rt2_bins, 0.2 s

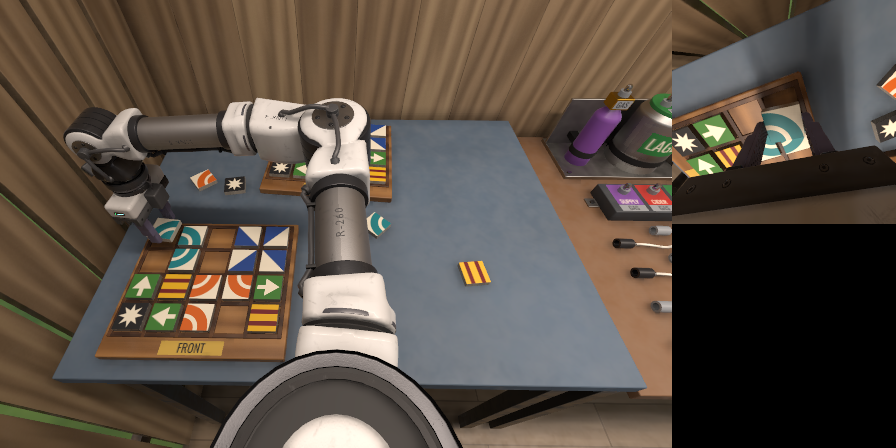R 654 357 66, 1 0 -100, 99 -13 1, 49. Base. Head 0 52. Camera 245 1 595, 62 0 -79, 0 -100 0

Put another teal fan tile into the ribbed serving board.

0 130 133 123 128 129 144 164 128 128 128 128 128
